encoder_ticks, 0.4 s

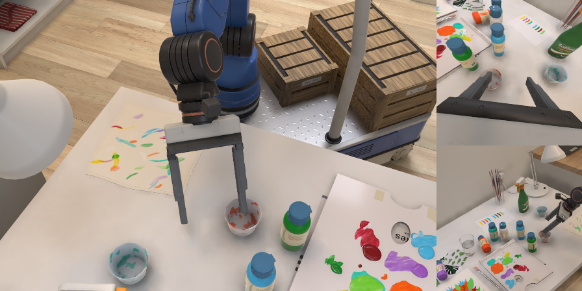R joints -59 11 101 25 32 143, 623 641 63, 13 65 -75, 98 -19 0, 98. Camera 779 1050 791, -24 -58 -78, -92 38 0
1374,2168,3192,2333,2407,3679,98

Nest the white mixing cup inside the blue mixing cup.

1339,2149,3188,2276,2415,3756,94
